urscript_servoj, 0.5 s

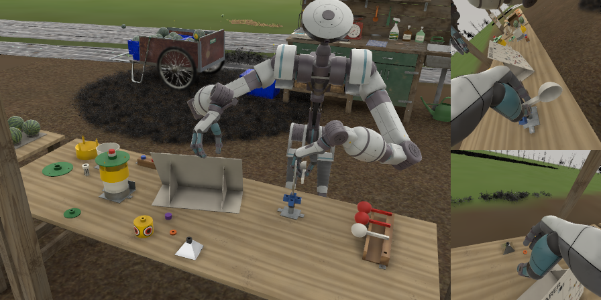R joints 58 57 -23 111 39 -90 79, 746 -421 341, 26 26 -93, 70 -71 -1, 50, tips 21 23 153, 30 93 154, 6 93 154. L joints 61 30 -47 116 72 -83 -26, 549 -32 186, 1 0 -100, 1 100 0, 6, tips 21 -44 152, 30 -70 155, 6 -71 154. Torso joints 508. Base. Camera 2161 -45 1085, -87 -19 -45, -22 98 1
servoj([1.0149, 0.9924, -0.3967, 1.9390, 0.6892, -1.5635, 1.3827]) # right
rq_move(148) # right
set_thumb([0.021, 0.023, 0.153]) # right
set_index([0.030, 0.093, 0.154]) # right
set_middle([0.006, 0.093, 0.154]) # right
servoj([1.0567, 0.5194, -0.8263, 2.0166, 1.2574, -1.4440, -0.4577]) # left
rq_move(242) # left
set_thumb([0.021, -0.044, 0.152]) # left
set_index([0.030, -0.070, 0.155]) # left
set_middle([0.006, -0.071, 0.154]) # left
set_torso([0.508])
set_base([0.000, 0.000, 0.0000])

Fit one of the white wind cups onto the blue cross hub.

servoj([1.0122, 0.9937, -0.3942, 1.9378, 0.6917, -1.5591, 1.3822]) # right
rq_move(147) # right
set_middle([0.006, 0.094, 0.154]) # right
servoj([1.0358, 0.4694, -0.8836, 1.9353, 1.2396, -1.4056, -0.5751]) # left
rq_move(255) # left
set_thumb([0.025, -0.070, 0.142]) # left
set_index([0.029, -0.053, 0.148]) # left
set_middle([0.007, -0.063, 0.150]) # left
set_base([0.000, 0.000, 0.0003])
